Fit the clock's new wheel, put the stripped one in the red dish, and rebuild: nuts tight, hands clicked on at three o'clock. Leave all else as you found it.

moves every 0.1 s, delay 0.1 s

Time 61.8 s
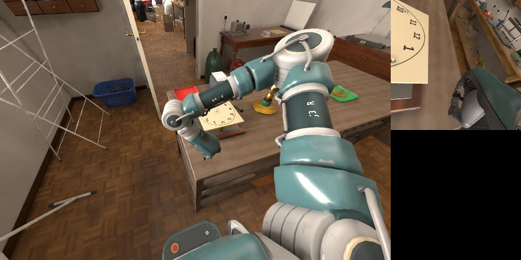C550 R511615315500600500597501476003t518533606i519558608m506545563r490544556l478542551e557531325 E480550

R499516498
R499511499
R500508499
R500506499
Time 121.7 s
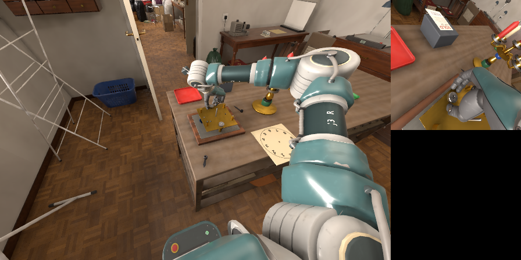C550 R520603377500600500587500549033t515523624i524570625m506571625r490540566l479539560e568538322 E480550

R499500498499554499500e456496513
R499500499500554499500e457492509
R500499499501554499500
R500499499501554499500e470511507
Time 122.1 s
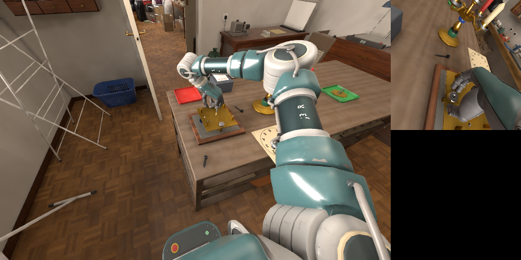C550 R520603377500600500596500472033t515523624i524570625m506571625r490540566l479539560e551536327 E480550

R500502499500553499500t500503500i500498500m500496500
R500502499500553500500t500505500i500496500m500495500e478513505
R500502498500548500500m500495500e483506502
R500499498501529500500t500504500i500496500m500495500
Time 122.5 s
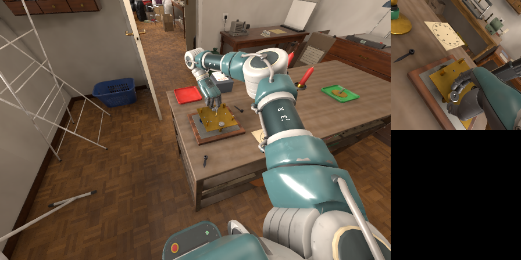C550 R521604377501600499550499413025t515527624i524567625m506566625r490540566l479539560e543540328 E480550

R499499498500510500500t500504500i500496500m500495500
Ri500496500m500494500
R499500498500500500500t500499500i500496500m500500499
Ri500496500
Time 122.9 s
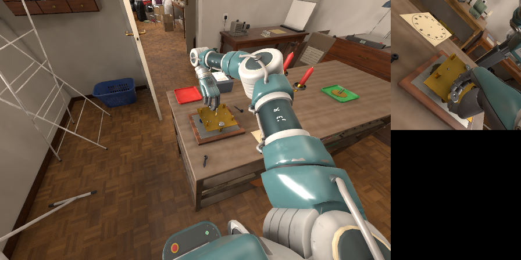C550 R520604377501600499542499409020t515528625i524563625m507564626r490540566l479539560e542541329 E480550

Rt500502499i499500500m500497499
Rt501508498i499498499m500494499r500500499l500500499
Rt501509498r500500497l500500497
R500499499500496500500i499496499m499494498
R500498499500480500500t500509498r500500497l501500497
